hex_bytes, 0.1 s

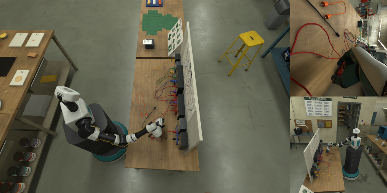R 104 1467 476, 61 77 20, -38 5 93, 19, tips 15 23 124, 15 71 125, 6 43 74, -10 40 66, -21 39 59. Base. Camera 1562, -4 88 47, 100 5 0

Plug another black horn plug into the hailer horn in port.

7E395380E75B85872BCE2800800800800800800800800800800800800800800800800800800
